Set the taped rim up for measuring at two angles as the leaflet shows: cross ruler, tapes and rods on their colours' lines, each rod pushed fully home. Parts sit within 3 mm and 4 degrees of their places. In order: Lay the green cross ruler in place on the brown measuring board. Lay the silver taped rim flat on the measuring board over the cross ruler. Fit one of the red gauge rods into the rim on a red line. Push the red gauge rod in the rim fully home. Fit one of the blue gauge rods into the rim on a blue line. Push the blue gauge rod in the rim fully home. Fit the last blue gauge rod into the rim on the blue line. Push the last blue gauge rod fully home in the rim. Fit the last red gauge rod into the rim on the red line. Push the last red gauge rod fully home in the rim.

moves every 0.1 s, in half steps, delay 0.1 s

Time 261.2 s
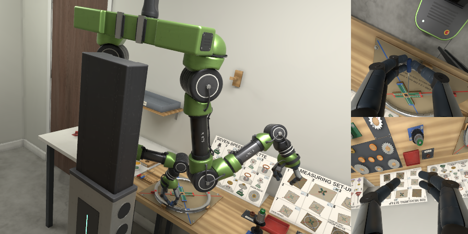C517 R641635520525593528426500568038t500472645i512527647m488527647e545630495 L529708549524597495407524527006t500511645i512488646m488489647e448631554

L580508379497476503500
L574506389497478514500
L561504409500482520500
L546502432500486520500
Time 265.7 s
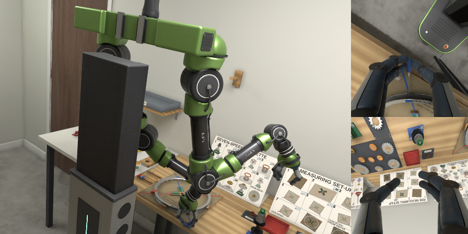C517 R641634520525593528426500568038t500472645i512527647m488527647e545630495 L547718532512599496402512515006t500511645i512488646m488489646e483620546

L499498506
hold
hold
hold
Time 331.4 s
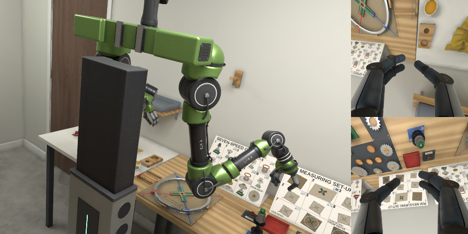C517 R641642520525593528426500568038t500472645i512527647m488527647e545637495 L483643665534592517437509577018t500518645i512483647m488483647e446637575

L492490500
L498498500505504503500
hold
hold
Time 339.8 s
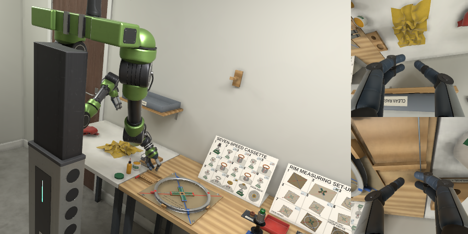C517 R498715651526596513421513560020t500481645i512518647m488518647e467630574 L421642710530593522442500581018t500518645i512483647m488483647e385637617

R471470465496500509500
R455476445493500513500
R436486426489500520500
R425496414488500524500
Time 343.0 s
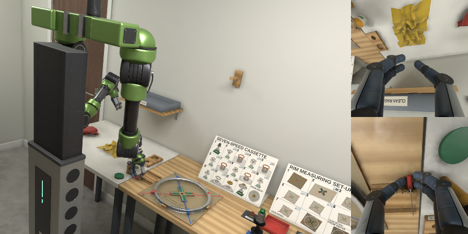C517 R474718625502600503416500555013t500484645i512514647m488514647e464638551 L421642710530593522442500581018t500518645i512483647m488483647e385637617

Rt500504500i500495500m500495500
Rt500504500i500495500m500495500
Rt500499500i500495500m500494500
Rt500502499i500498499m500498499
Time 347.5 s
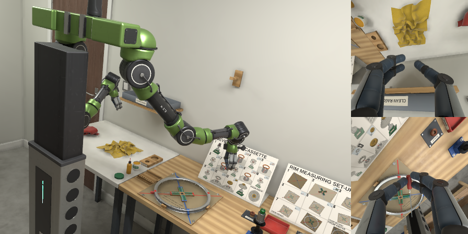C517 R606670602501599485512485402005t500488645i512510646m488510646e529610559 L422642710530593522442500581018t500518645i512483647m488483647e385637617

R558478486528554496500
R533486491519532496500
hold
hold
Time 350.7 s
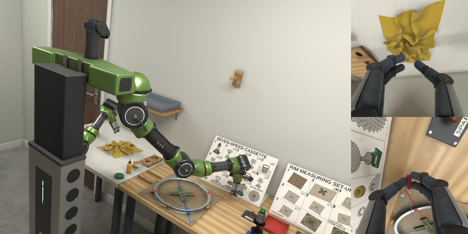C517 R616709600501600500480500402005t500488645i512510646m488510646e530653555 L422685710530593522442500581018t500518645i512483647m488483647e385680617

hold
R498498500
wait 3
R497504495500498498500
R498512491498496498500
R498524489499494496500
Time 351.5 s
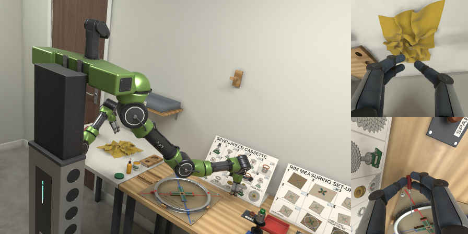C517 R616710600501600500481500402005t500488645i512510646m488510646e530653555 L422685710530593522442500581018t500518645i512483647m488483647e385680617

R499530487499494496500
R497532487499494496500
R496528489499494496500
R495520495
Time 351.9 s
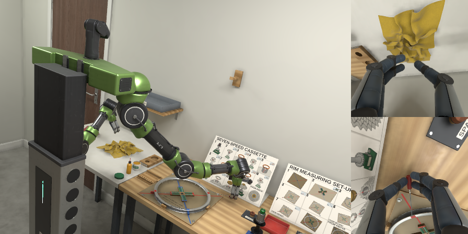C517 R616715598503600499484500401005t500488645i512510646m488510646e529654554 L422685710530593522442500581018t500518645i512483647m488483647e385680617

R492512498500496498500
R489506504
R487502505500494500500
R486498509500494500500
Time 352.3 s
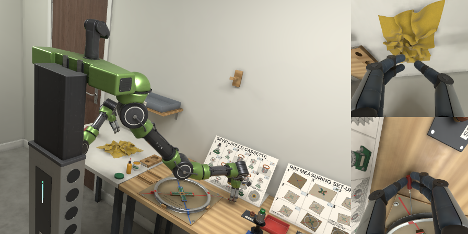C517 R615718598504600499487500401005t500488645i512510646m488510646e528655554 L422685710530593522442500581018t500518645i512483647m488483647e385680617

R484496509500492500500
R486498509
R488498508500496500500
hold
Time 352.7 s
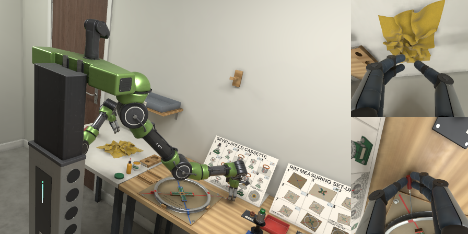C517 R613718600504600499490500400005t500488645i512510646m488510646e527656554 L422685710530593522442500581018t500518645i512483647m488483647e385680617

hold
R496498499
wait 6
R496496501
hold
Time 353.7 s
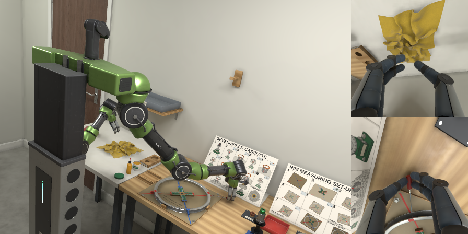C517 R613718600504600499491500400005t500488645i512510646m488510646e527656555 L422685710530593522442500581018t500518645i512483647m488483647e385680617

hold
R496498499
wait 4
R496500499
R494500499500500498500
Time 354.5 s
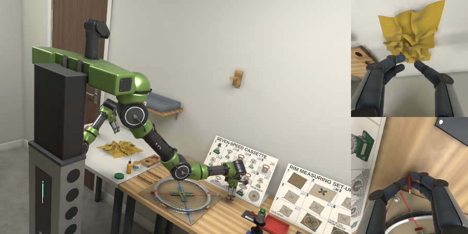C517 R612718600504600499491500400005t500488645i512510646m488510646e527656555 L422685710530593522442500581018t500518645i512483647m488483647e385680617

R492500500
R488498499
R488496499
R488498499
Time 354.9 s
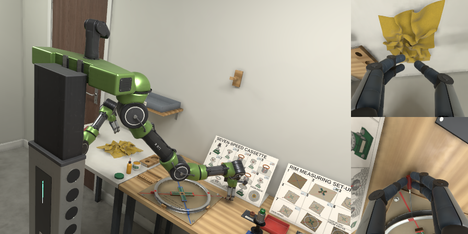C517 R611718600505600499491500400005t500488645i512510646m488510646e525658554 L422685710530593522442500581018t500518645i512483647m488483647e385680617

R490498500
R492498500
hold
hold
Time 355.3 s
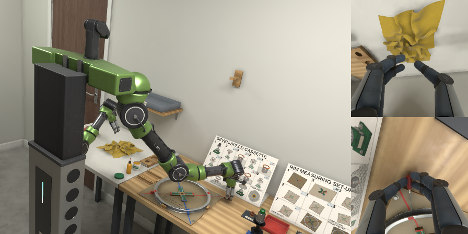C517 R610718601505600499491500400005t500488645i512510646m488510646e524659554 L422685710530593522442500581018t500518645i512483647m488483647e385680617

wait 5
R492496500500498500500
R487496503500496498500
R477496509500490498500
R470496514500484498500
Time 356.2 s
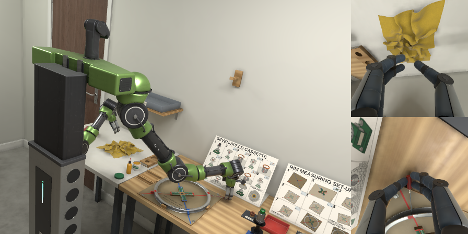C517 R608718601506600500493500400005t500488645i512510646m488510646e523660554 L422685710530593522442500581018t500518645i512483647m488483647e385680617

R461496518500476498500
R456496523500470498500
R453498526500462498500
R455500527500458500500
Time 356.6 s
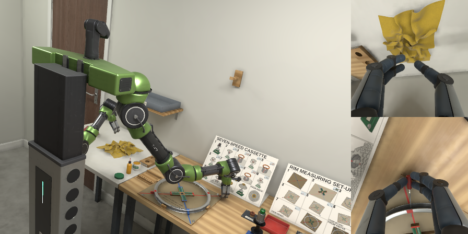C517 R601717606507600501513500401005t500488645i512510646m488510646e519662555 L422685710530593522442500581018t500518645i512483647m488483647e385680617

R458500523500454502500
R462500522499454504500
R465500519499456506500
R468502513498460508500
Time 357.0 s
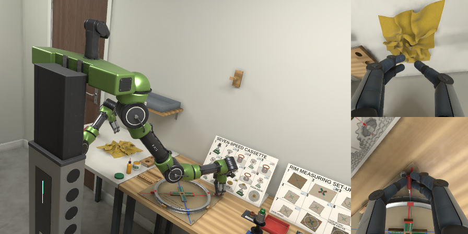C517 R595718609505600502536500407005t500488645i512510646m488510646e519661557 L422685710530593522442500581018t500518645i512483647m488483647e385680617

R470502508498466508500
R473500502496472507500
R478500499496482507500
R482500496497488505500
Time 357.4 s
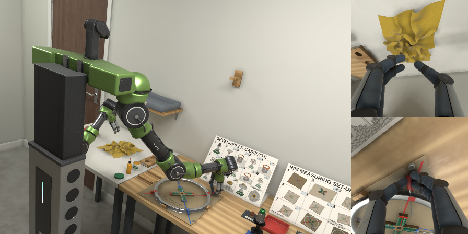C517 R590718610500600500553500415005t500488645i512510646m488510646e521660559 L422685710530593522442500581018t500518645i512483647m488483647e385680617

R488500497
hold
hold
hold
hold
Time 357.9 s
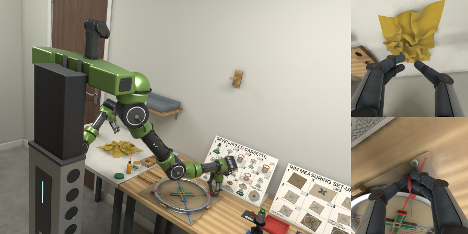C517 R589719610499600500554500416005t500488645i512510646m488510646e521660559 L422685710530593522442500581018t500518645i512483647m488483647e385680617

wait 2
R497498497
R495498495
R493498494
R492498492
R490500492
R490498492
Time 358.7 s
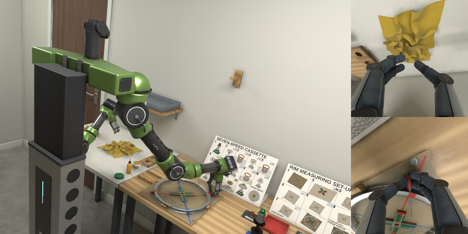C517 R588719609499600500554500416005t500488645i512510646m488510646e520661558 L422685710530593522442500581018t500518645i512483647m488483647e385680617

R489498493
R491498496
R491500496
R492498498500502500500
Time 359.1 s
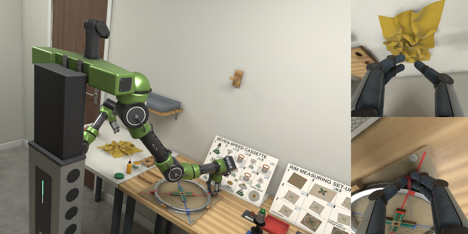C517 R587719609499600500554500416005t500488645i512510646m488510646e518662557 L422685710530593522442500581018t500518645i512483647m488483647e385680617

R492498498500506500500
R494498499500510500500
R497498497500514500500
R497498495500516500500t500506499
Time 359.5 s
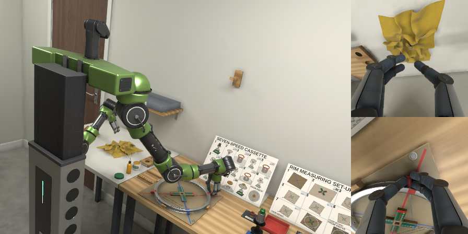C517 R586719608499600500550500413005t500488645i512510646m488510647e517663557 L422685710530593522442500581018t500518645i512483647m488483647e385680617

R499498494500516500500
R499498494500516500500t500506498
R499498494500518498500t500507497i500495498
R500500492500518498500
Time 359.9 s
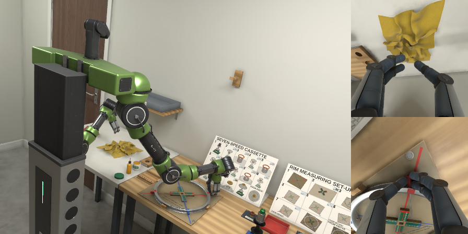C517 R586719608499600500542500409004t500487646i512509646m488509646e515665556 L422685710530593522442500581018t500518645i512483647m488483647e385680617

R500500492500516500500
R500500492500514500500t500506498i500496499m500495498
R499498494500510500500t500502499i500499499m500498499
Rt500499500i500501500m500501500
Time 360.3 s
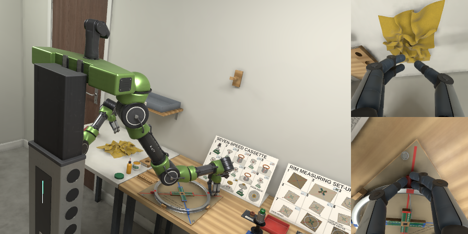C517 R587719607499600500534500406004t500487645i512509646m488509646e514666555 L422685710530593522442500581018t500518645i512483647m488483647e385680617

R500498498498504500500t500498500i500502500m500503500
R502498498496502499500t500497500i500503500m500504500
R508498502493500496500t500496500i500505500m500505500
R513496505487500495500t500496500i500505500m500506500
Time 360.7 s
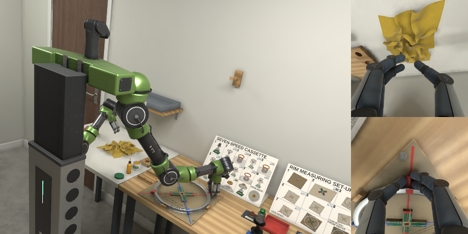C517 R587719606499600499531499405010t500484646i512511646m488512646e514665555 L422685710530593522442500581018t500518645i512483647m488483647e385680617

R520496511483500494500t500498500i500505501m500504500
R522496511479500493500
R523496509481500492500
R517496506485500493500
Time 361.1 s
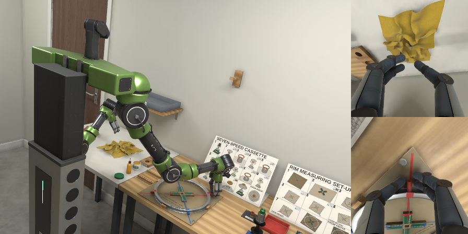C517 R591718608503599487531487406017t500482645i512516647m488517646e518662559 L422685710530593522442500581018t500518645i512483647m488483647e385680617

R509498504
hold
hold
hold
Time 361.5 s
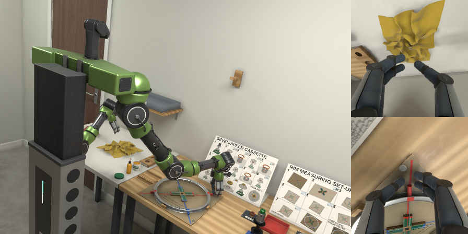C517 R593718608505599484531483406017t500482645i512517647m488517646e519661561 L422685710530593522442500581018t500518645i512483647m488483647e385680617

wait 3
R499498494500504500500t500499500
R498498489500508500500
R498498481500514500500
R497498479498518500500
R497498477498520500500
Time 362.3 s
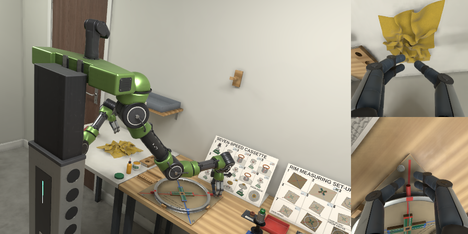C517 R593718607504599483526483405018t500482645i512517647m488517646e518662559 L422685710530593522442500581018t500518645i512483647m488483647e385680617

R494498480500518500500
R493498486500512500500
R492498492
R493500496
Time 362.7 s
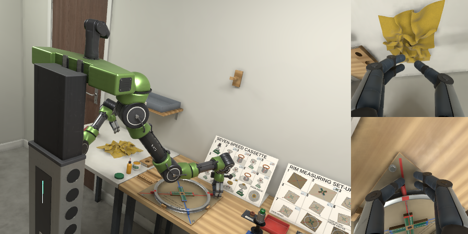C517 R592718603502598483517482403018t500482645i512517647m488517646e516664558 L422685710530593522442500581018t500518645i512483647m488483647e385680617

R492500498
R494500501
R493500503
R493502505
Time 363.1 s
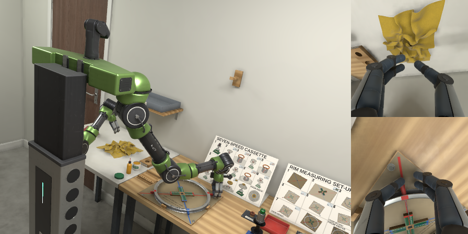C517 R591718603503598482516482403017t500482645i512517647m488517646e515664558 L422685710530593522442500581018t500518645i512483647m488483647e385680617

R494502507t500500501
R494500507
R497500505
Rt500497501
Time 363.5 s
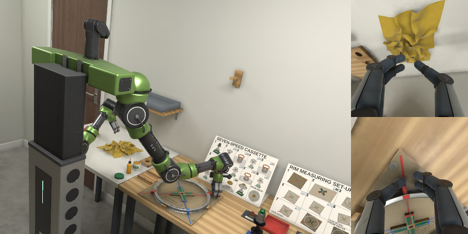C517 R591718605502598482516482403015t500484645i512517647m488517646e515664558 L422685710530593522442500581018t500518645i512483647m488483647e385680617

R496500499
R497500495t500496501
R496500491t500496501
R496500489t500496501
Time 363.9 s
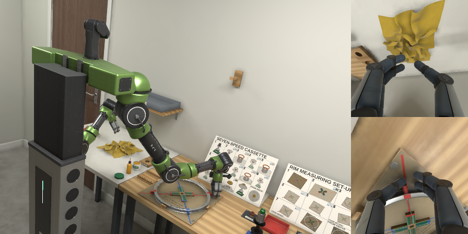C517 R590718605503598483516482403016t500483645i512517647m488517646e515664558 L422685710530593522442500581018t500518645i512483647m488483647e385680617

R497500487
R500500490t500497501
R502500490t500498501
hold
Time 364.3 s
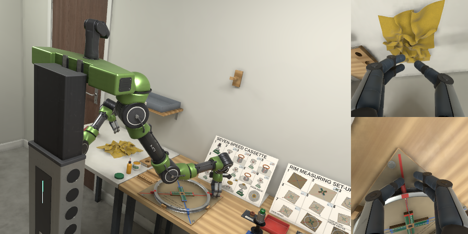C517 R590718603502598483516483403019t500480646i512517647m488517646e515664557 L422685710530593522442500581018t500518645i512483647m488483647e385680617

R503498495t500501500 L498500498
hold
R500496498
Rt500501500
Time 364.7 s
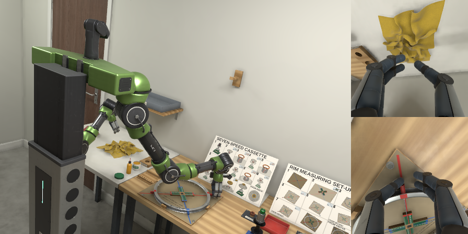C517 R591718603502598482516482403019t500480646i512517647m488517646e515664557 L422685710530593522442500581018t500518645i512483647m488483647e385680617

R496496499t500501500
R494496499
Rt500501499
R494498499
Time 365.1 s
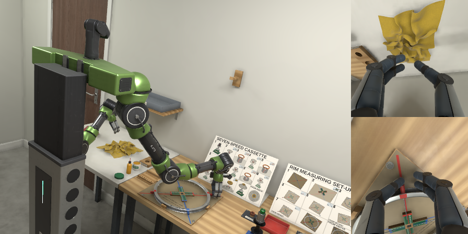C517 R591717603502598482516482403018t500481646i512517647m488517646e514665557 L422685710530593522442500581018t500518645i512483647m488483647e385680617

hold
hold
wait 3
R496500499t500501500
hold
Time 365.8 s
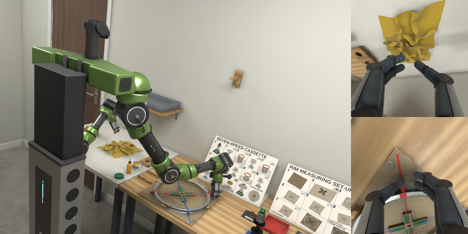C517 R590718603502598482516482403018t500482645i512517647m488517646e514665557 L422685710530593522442500581018t500518645i512483647m488483647e385680617

R498500500
R500500500t500500501
R504498501
R506494501
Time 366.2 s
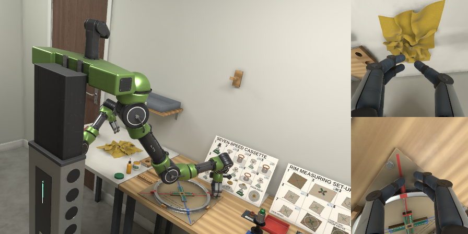C517 R590718603502598482516482403017t500482646i512517647m488517646e515664557 L422685710530593522442500581018t500518645i512483647m488483647e385680617

R507488504
R507480508
R501474513
R496470518t500500499
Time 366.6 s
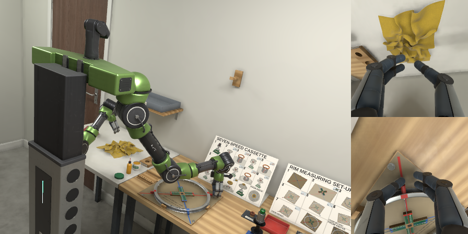C517 R592716604502598482516482403017t500482646i512517647m488517646e516663558 L422685710530593522442500581018t500518645i512483647m488483647e385680617

R491470521
R492474519
R493484513
hold
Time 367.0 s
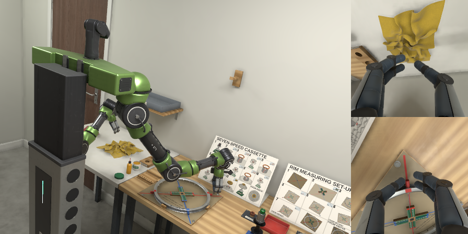C517 R591711607502598482516482403017t500482645i512517647m488517646e516662560 L422685710530593522442500581018t500518645i512483647m488483647e385680617

hold
hold
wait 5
R498486498t500491500i500509500m500509500
R497474495500502500500t500483500i500517500m500517500
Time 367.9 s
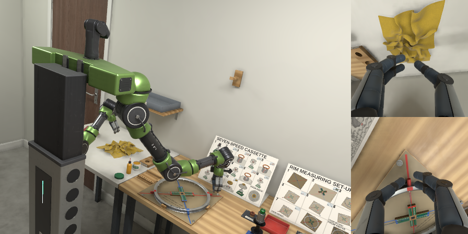C517 R591711608502598482516482403020t500481645i512518647m488518646e516662560 L422685710530593522442500581018t500518645i512483647m488483647e385680617

R495458487500508500500t500476500i500524500m500524500
R489450475500518500500t500478500i500522500m500522500
R483444457500530498500
R477444439500540500500
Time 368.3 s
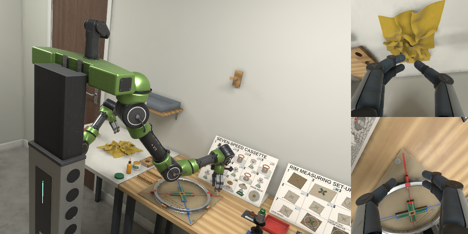C517 R590704605501598482510482402065t500458645i512540647m488541647e515664558 L422685710530593522442500581018t500518645i512483647m488483647e385680617

R472446424500550500500
R470448415500554500500
R469448411500558500500
R469450411500558500500
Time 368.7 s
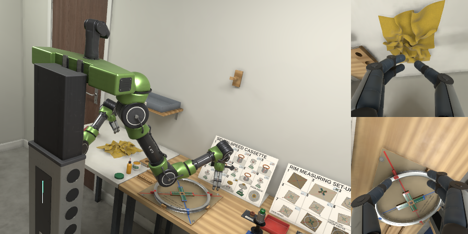C517 R585694591496599483477483404074t500453645i512545647m488545647e509669552 L422685710530593522442500581018t500518645i512483647m488483647e385680617

R470452415500556500500
R472458422498552500500
R477464438498542502500
R482474453498532502500
